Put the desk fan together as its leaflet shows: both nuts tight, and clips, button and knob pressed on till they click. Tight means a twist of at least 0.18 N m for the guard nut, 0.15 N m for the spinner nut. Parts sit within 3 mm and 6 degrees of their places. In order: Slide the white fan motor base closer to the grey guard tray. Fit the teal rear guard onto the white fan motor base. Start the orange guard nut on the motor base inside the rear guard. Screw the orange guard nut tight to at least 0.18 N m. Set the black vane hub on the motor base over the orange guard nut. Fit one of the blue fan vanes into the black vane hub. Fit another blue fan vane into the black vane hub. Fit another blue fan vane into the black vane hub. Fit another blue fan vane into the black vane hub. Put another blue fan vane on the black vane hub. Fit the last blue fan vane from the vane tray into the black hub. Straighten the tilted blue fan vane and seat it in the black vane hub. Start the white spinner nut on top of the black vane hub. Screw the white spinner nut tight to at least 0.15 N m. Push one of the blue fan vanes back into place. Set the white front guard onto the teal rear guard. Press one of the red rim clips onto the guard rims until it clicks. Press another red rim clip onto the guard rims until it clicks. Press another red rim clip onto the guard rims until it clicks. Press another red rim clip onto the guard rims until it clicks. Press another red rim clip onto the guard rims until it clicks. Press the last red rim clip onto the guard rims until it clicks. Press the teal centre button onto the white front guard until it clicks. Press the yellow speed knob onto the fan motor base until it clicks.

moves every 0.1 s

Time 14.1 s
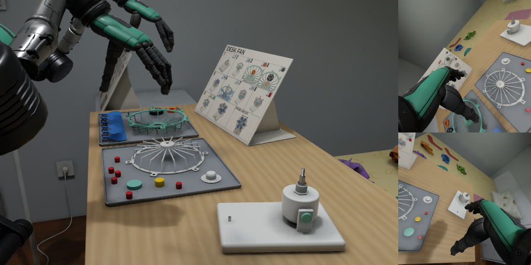C519 R469537420499600500600501497096t515488623i521606624m504606625r487607622l472604602e445522342 L465531515501600500400501504096t515512623i521394624m504394625r487393622l472396602e386545535

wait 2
Li501500500r500511501l500502501
Li502500500m501500500r500542494l502524507
Lm502500500r502564467l506554496
Li502500500r503552448l507562468
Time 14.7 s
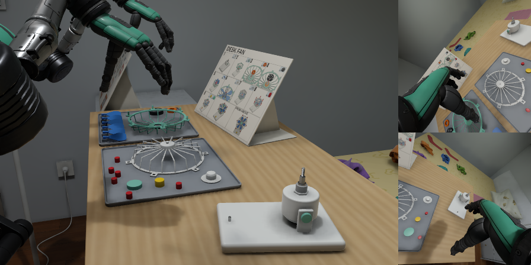C519 R469537420499600500600501497096t515488623i521606624m504606625r487607622l472604602e445522342 L465531515501600501400501504096t515512623i523395624m505394625r488436614l474422609e386545535

Lr502525456l504538454
Ll502512462
Lr500500495l500500484
Lr500499495l501500495
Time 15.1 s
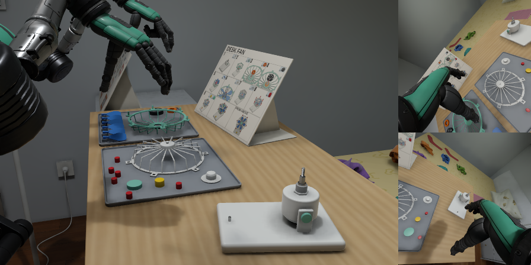C519 R469537420499600500600501497096t515488623i521606624m504606625r487607622l472604602e445522342 L465531515501600501400501504096t515512623i524395624m506394625r490461571l478461563e386545535

hold
Le507506498
Ll500500499e513511496
Le517514494
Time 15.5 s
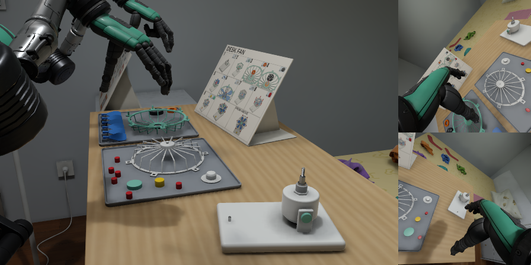C519 R469538420499600500600501497096t515488623i521606624m504606625r487607622l472604602e445523342 L465531515501600500400501504096t515512623i524395624m506394625r490460567l479461560e389547534

L500499499e516512494
Le511508496
hold
hold
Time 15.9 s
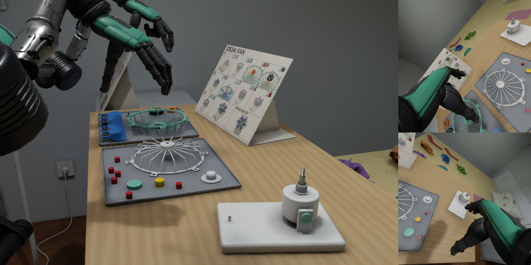C519 R469538420499600500600501497096t515488623i521606624m504606625r487607622l472604602e445523342 L465531515501600501400501504096t515512623i524395624m506394625r490460566l479461560e394550532

hold
hold
R498498489500498500500e497495485
R496496476500495500500e493491470
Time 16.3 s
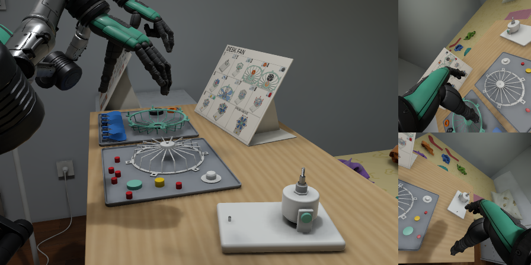C519 R469537418499600500600501499096t515488623i521606624m504606625r487607622l472604602e444522340 L465531515501600500400501504096t515512623i524395624m506394625r490460566l479461560e394550532

R493493460500492500500e485485449
R491491448500489500500e474481434
R490490441500488500500e464483429
R489490439500487501500e460497434 L501500498t500497501i500505501m500503500
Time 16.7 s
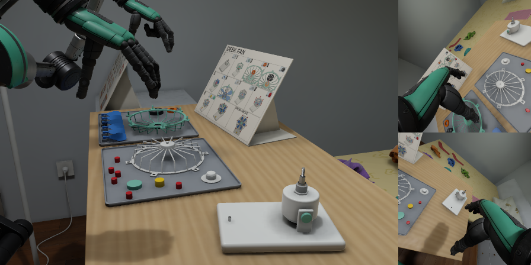C519 R465534396500600500599500515096t515488623i521606624m504606625r487607622l472604602e434515316 L465530515501600500400501504096t515512623i524395624m506394625r490460566l479461560e394550532

R489490439500487501500e458510441 L507503491499498500500t500495501m500505500e495493503
R490491440500488501500 L515507482497496500500
R491491445500489501500 L523510472496494500500t500497501i500503500
R491492450500489501500 L529513465495493500500i500501500m500502500
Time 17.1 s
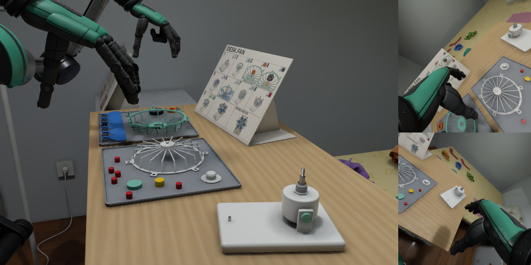C519 R461531375499600501595500530096t515488623i521606624m504606625r487607622l472604602e415521294 L470533508500600497400500499093t515507624i524400625m506399625r490460566l479461560e392546533

R493493460500491500500 L532515462494492500500e513483500
R495495471500494500500 L533515462493492500500t500499500i500499500e531503491
R498497481500496501500 L535515459492492499500
R500498490 L538517455492491499500
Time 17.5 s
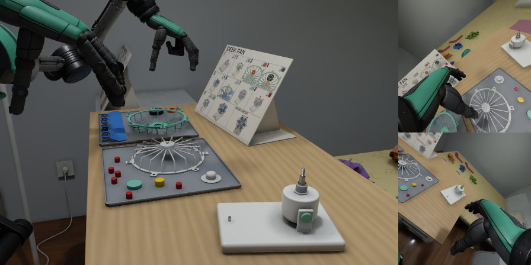C519 R458528361499600501592500540096t515488623i521606624m504606625r487607622l472604602e403523286 L485541489500599486401498486091t515506625i524400625m506400625r490460566l479461560e403545530

L539519453493490499500
L540518451493489498500
L539518451492489498500
L539519452492490498500
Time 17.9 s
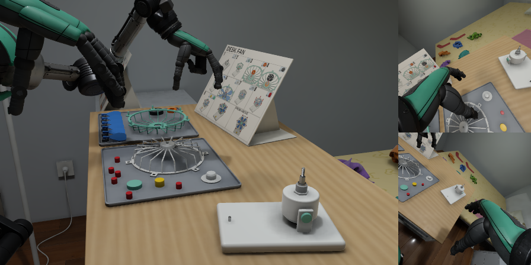C519 R458528361499600501592501540096t515488623i521606624m504606625r487607622l472604602e402524286 L501549468504597476404497471091t515506624i524400625m506400625r490460566l479461560e421552518

R499500500 L539519452492490498500
L539519452493489497500
L539519452493489497500
L539520452493489497500
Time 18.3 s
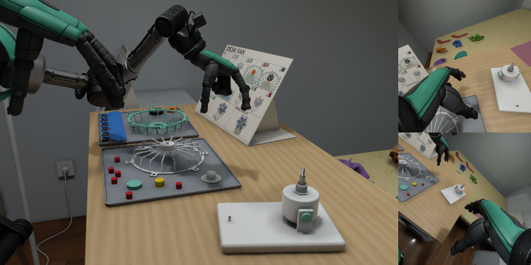C519 R458528361499600501592501540096t515488623i521606624m504606625r487607622l472604602e402524286 L516556450509594468409495460091t515506624i524400625m506400625r490460566l479461560e433556502

L539520452492489497500
L538520452492490496500
L538519452493490496500
L537519453494490496500
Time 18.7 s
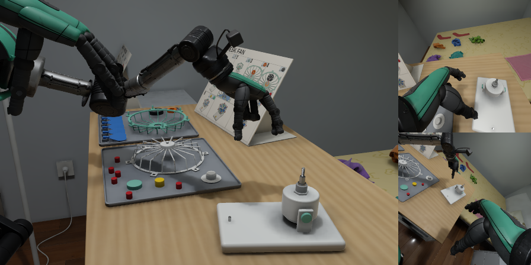C519 R458528361499600501592501540096t515488623i521606624m504606625r487607622l472604602e402524286 L534564427519589459416493446091t515506624i524400625m506400625r490460566l479461560e442557483

L534518457494490496500
L526514467495492496500
L517509479497495497500
L508504491498497498500
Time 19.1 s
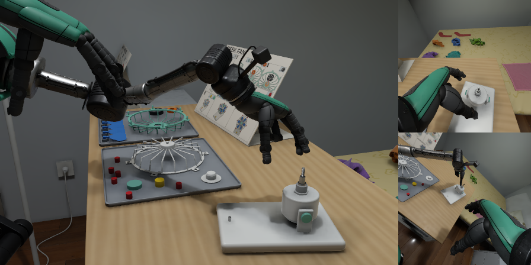C519 R458528361499600501592501540096t515488623i521606624m504606625r487607622l472604602e402524286 L543569415526586456421493439091t515506624i524400625m506400625r490460566l479461560e445555468

hold
hold
hold
L504511498e501500499
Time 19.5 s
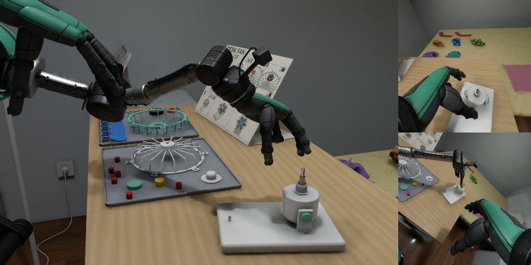C519 R458528361499600501592501540096t515488623i521606624m504606625r487607622l472604602e402524286 L544570415527586456421493439091t515506624i524400625m506400625r490460566l479461560e445556468

L508521496
L509525494
L508522493500499500500
L506519493
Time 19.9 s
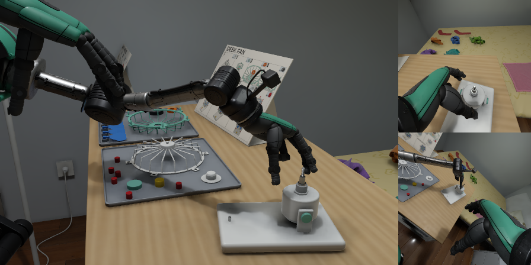C519 R458528361499600501592501540096t515488623i521606624m504606625r487607622l472604602e402524286 L547580412527586456422493438091t515506624i524400625m506400625r490460566l479461560e445556464

L505516493
L504514494500500500500
L504514493
L504513493
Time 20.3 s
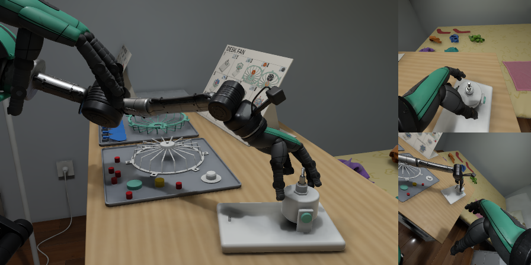C519 R458528361499600501592501540096t515488623i521606624m504606625r487607622l472604602e402524286 L549586409527586456422493438091t515506624i524400625m506400625r490460566l479461560e445557460

L504512494
L502507497
hold
hold
L500499500t500497500i500503500m500503500
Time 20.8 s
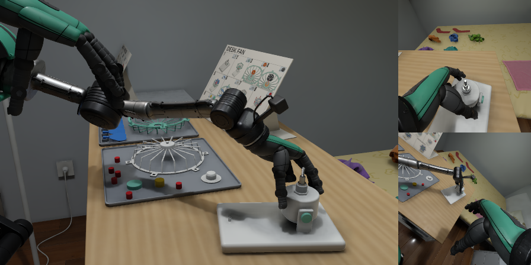C519 R458528361499600501592501540096t515488623i521606624m504606625r487607622l472604602e402524286 L550589408527586456422493438091t515506624i524400625m506400625r490460566l479461560e445557458

Lt500495500i500505500m500505500
Li500505500m500505500
Lt500496500i500505500m500505500
Lt500496500i500505500m500505500
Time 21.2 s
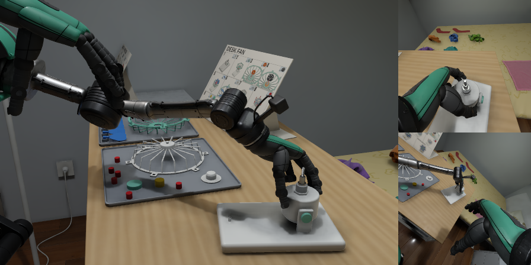C519 R458528361499600501592501540096t515488623i521606624m504606625r487607622l472604602e402524286 L550589408527586456422493438079t515501625i524407625m506406625r490460566l479461560e445557458

Lt500496500i500505500m500505500
Lt500496500i500505500m501505500
Lt500496500i500505500m501505500
Lt500496500i500505500m500505500
Lt500496500i500505500m500505500
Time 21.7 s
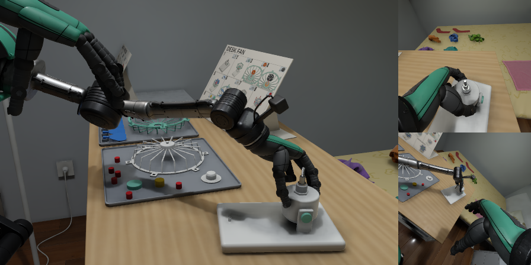C519 R458528361499600501592501540096t515488623i521606624m504606625r487607622l472604602e402524286 L550589408527586456422493438066t515495625i524414625m506413625r490460566l479461560e445557458

Lt500496500i500499500m499500500
Lt500495500i500503500m500503500
Lt500482499i499509500m500509499r500500497l500499498
Lt502470496i499516499m500516497l501500497
Lt502467495i499517498m500517496r500500497l501499497
Lt502466494i499519498m500519496r500500497l501499497
Lt502466494r500500497
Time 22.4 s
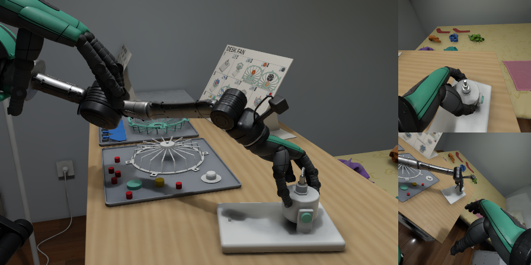C519 R458528361499600501592501540096t515488623i521606624m504606625r487607622l472604602e402524286 L550589408527586456422493438062t516492624i524416625m507414625r490460562l479460556e445557458

Li498518498r500500497l500500498
Lr500500497l500500498
hold
Lr500499497l500499498
hold
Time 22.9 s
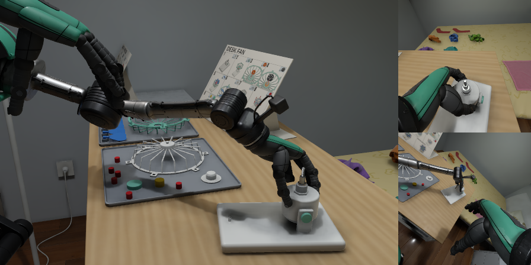C519 R458528361499600501592501540096t515488623i521606624m504606625r487607622l472604602e402524286 L550589408527586456422493438062t516492625i524416625m507414625r490460558l478459553e445557458

hold
L499499500r500499499l500499498
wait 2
L499496500r500499499
L498493499
L493492498
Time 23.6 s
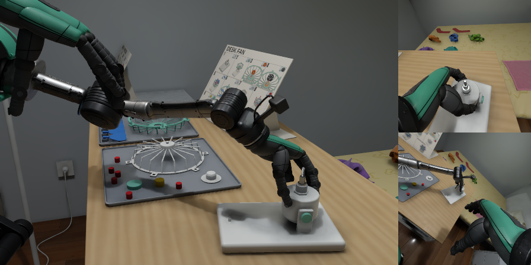C519 R458528361499600501592501540096t515488623i521606624m504606625r487607622l472604602e402524286 L550588408527586457422493438062t515492625i524416625m507414625r490458556l478458550e445557458

L485491497
L475492497500498499500
L468493496500497500500e493516519
L463495496500496500500e492516518
